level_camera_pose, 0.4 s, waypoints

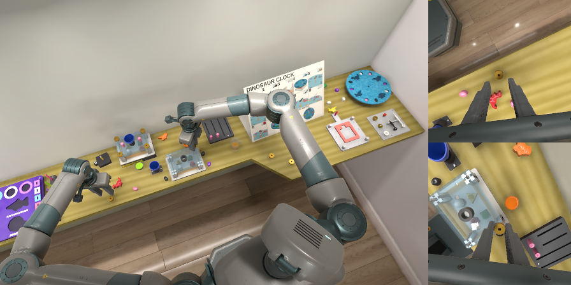R -124 1104 570, 0 100 0, 35 0 94, 23. L -490 1111 354, 0 100 0, -100 0 -5, 38. Base. Camera 2041, -3 88 47, 100 3 0
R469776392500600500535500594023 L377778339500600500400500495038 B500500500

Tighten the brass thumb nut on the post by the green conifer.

R469776392500600500599500516000 L378778338500600500400500495038
